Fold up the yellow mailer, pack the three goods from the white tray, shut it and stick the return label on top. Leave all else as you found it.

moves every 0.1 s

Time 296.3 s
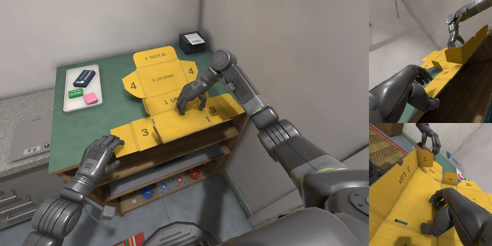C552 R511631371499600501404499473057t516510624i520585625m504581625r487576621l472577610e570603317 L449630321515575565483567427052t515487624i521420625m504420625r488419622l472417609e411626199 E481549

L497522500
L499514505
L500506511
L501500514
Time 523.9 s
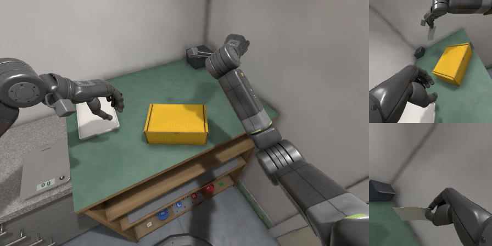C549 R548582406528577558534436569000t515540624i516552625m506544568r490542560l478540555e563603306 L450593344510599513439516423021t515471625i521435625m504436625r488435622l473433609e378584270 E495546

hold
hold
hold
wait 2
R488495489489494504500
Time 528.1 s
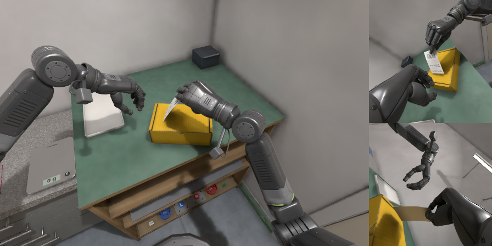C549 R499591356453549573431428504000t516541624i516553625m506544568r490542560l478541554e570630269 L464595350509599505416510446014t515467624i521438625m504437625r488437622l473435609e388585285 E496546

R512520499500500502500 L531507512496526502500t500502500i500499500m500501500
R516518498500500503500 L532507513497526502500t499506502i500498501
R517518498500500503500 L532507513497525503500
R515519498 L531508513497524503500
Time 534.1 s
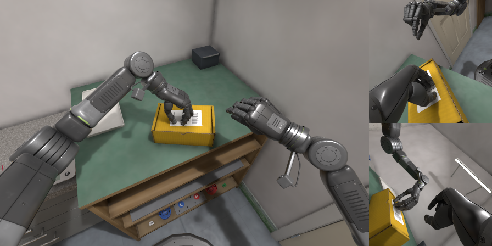C549 R536590338450545574436423503006t514532624i516562625m507544574r490540566l479539559e606618243 L496613353502600492400502506015t515468624i521438625m504438625r488437622l473435609e421587305 E496546

L495485499
L494477497500498499500
L487473493500495497500
L477470489500491495500
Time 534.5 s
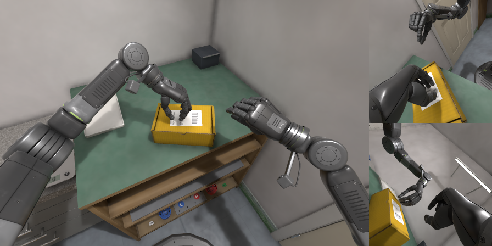C549 R536590338450545574436423503006t514532624i516562625m507544574r490540566l479539559e606618242 L493605351503600492400503502015t515468624i521438625m504438626r488437622l473435609e418584304 E496546

L469468487500488493500
L469469487500488492500
L479480491500492495500
hold
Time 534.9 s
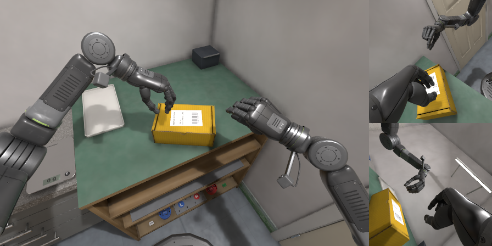C549 R536590338450545574436423503006t514532624i516562625m507544574r490540566l479539559e607618243 L483593347513599493402512488015t515468624i521438625m504438626r488437622l473435609e406585299 E496546

hold
hold
hold
hold
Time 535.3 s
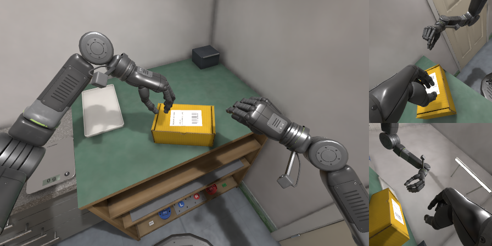C549 R536590338450545574436423503006t514532624i516562625m507544574r490540566l479539559e606618242 L483593347513599493402512487015t515468624i521438625m504438626r488437622l473435609e405585298 E496546

R497499500
R497499501 L499500500
hold
hold
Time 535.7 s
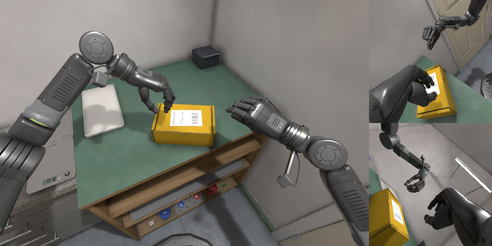C549 R536590339450545574436423503006t514532624i516562625m507544574r490540566l479539559e607618243 L483593347513599493402512487015t515468624i521438625m504438626r488437622l473435609e405585299 E496546

L499501500
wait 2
Rt500494500i499506500 L488498497t500506500i500494500m500494500r500495500l500494500
Rt500489500i499511500 L478495495t500512500i500488500m500489500r500490500l500490500
R497499499t501485500i500515500 L471493493t500515500i500485500m500486500r500490500l500486500e486494494
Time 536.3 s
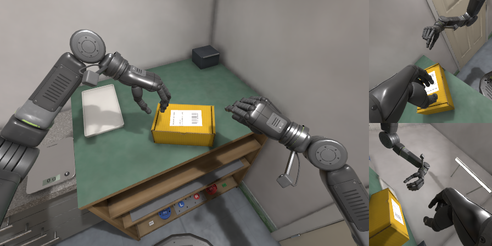C549 R536590339450545574436423503017t514524624i515569625m507544575r490540566l479539559e606618243 L478592346513599493402512487031t515476624i521430625m504430626r488430622l473428610e403584297 E496546

Ri500511500 L472492493500500499500r500489500e487493494
L472492494
Rt500498500 L473493494
L473494493
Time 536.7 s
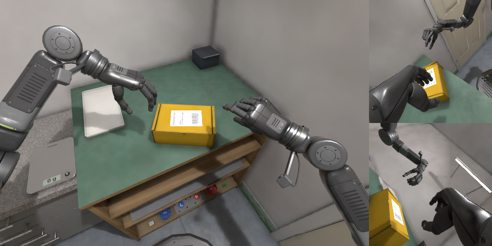C549 R536590339450545574436423503030t515516624i515578625m507544575r490540566l479539559e607618243 L469589344514599493402513487046t515484624i521422625m504423626r488422622l473420610e396583293 E496546

L474494494
L483496496
hold
L499501500
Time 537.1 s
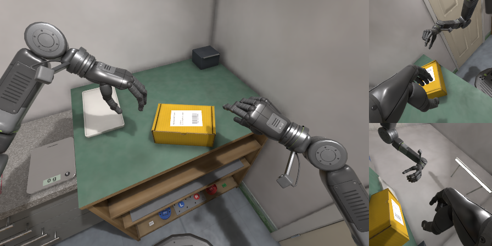C549 R536590339450545574436423503030t515516624i515578625m507544575r490540566l479539559e607618243 L462587342514599493402513487047t515484624i521422625m504422626r488421622l473420610e392582290 E496546

L499501500
hold
hold
hold
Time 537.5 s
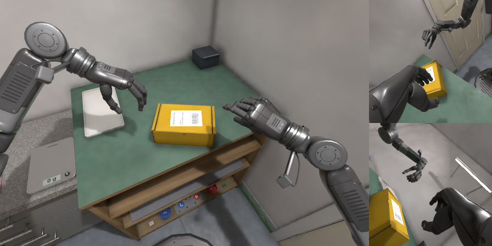C549 R536590339450545574436423503030t515516624i515578625m507544575r490540566l479539559e607618243 L462587342514599493402513487047t515484624i521422625m504422626r488421622l473420610e392582290 E496546

hold
hold
hold
hold
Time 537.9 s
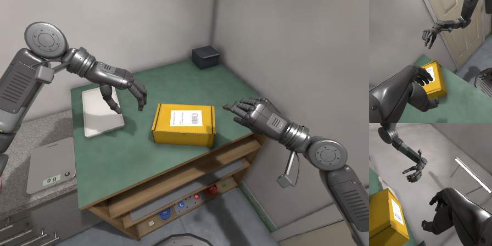C549 R536590339450545574436423503030t515516624i515578625m507544575r490540566l479539559e607618243 L462587342514599493402513487047t515484624i521422625m504422626r488421622l473420610e392582290 E496546

done
